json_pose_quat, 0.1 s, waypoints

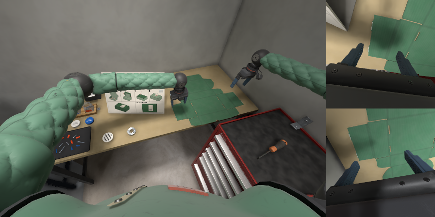R 805 -565 173, -1 17 -99, -32 93 16, 110. L 712 -136 101, 2 -7 -100, 23 -97 7, 80. Base. Head -2 52. Camera 141 -10 789, 61 -2 -79, -4 -100 0
{"right": {"position": [0.805, -0.565, 0.173], "rotation": [0.007, -0.162, 0.983, 0.083], "gripper": 0.110}, "left": {"position": [0.712, -0.136, 0.101], "rotation": [0.035, 0.993, 0.114, 0.005], "gripper": 0.080}, "base": [0.000, 0.000, 0.000], "head": [-0.036, 0.907]}

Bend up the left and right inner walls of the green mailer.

{"right": {"position": [0.809, -0.572, 0.177], "rotation": [0.014, -0.175, 0.980, 0.094]}, "left": {"rotation": [0.034, 0.993, 0.117, 0.004]}, "base": [0.000, -0.001, -0.001], "head": [-0.041, 0.907]}
